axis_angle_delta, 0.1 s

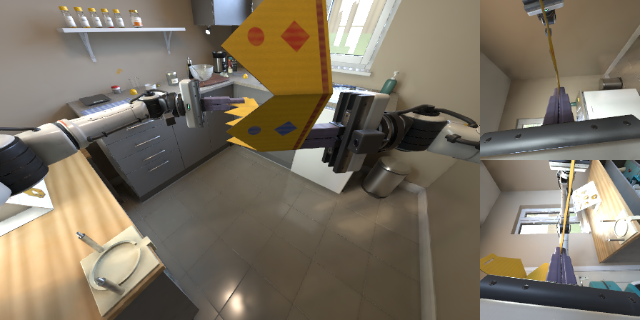R 381 -27 445, -18 98 0, -17 -3 -99, 0. L 642 37 407, 18 -98 0, -8 -1 -100, 0. Base. Camera 155 6 585, 77 5 -64, 7 -100 0

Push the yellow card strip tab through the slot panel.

right position: 0.0 0.0 0.0; rotation: 0.86 0.08 -0.51 0.2; gripper: 0.0
left position: -0.1 0.0 5.0; rotation: 0.15 -0.99 0.00 17.4; gripper: 0.0
base: 0.0 0.0 0.0
